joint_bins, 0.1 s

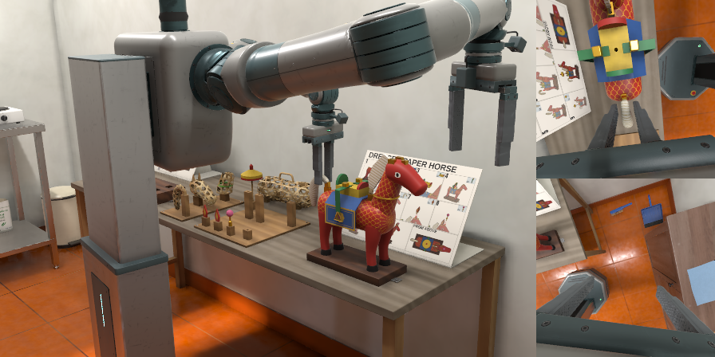R joints 35 101 -24 115 -77 96 -142, 383 -577 1173, 0 0 -100, -29 -96 0, 128. L joints 92 22 -107 109 -94 75 5, 531 53 964, 0 2 -100, -99 -13 0, 32. Torso joints 799. Base. Camera -555 -1248 1427, 54 80 -26, 82 -57 -4

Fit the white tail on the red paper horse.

128 128 128 128 128 128 128 255 128 128 128 128 128 128 128 78 128 128 128 128
